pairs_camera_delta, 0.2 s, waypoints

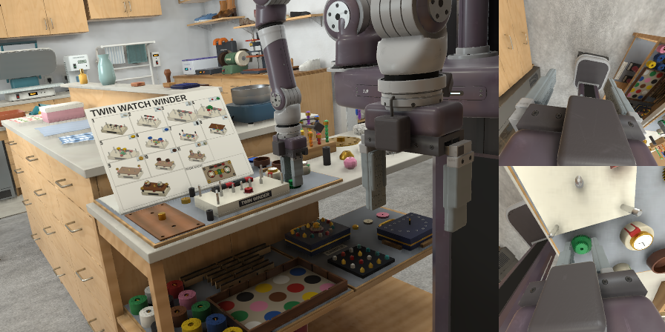R 118 37 1229, 11 96 26, -49 -18 85, 36. L 191 48 530, 11 96 26, -60 -15 79, 94. Base. Camera 401, -10 -96 -26

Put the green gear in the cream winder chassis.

R: position x=-1 y=+0 z=-1 rotation rx=+0.0 ry=+0.0 rz=-0.1 grip=-36 | L: position x=+0 y=+0 z=+0 rotation rx=+0.0 ry=+0.0 rz=+0.1 | base forward=+0 left=+0 turn_left=+0.0
